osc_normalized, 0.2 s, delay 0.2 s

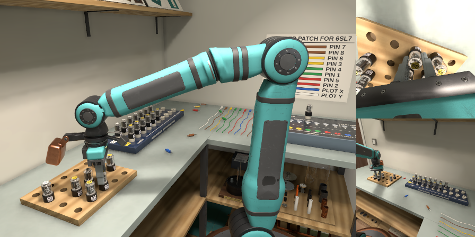R 556 52 66, 0 0 -100, -24 97 0, 28. Base. Camera 227 745 514, 11 -94 -33, -99 -11 -2

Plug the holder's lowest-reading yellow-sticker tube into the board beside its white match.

[-0.011, -0.090, 0.246, 0.000, 0.000, 0.000, 1.00, 0.000, 0.000, 0.000]
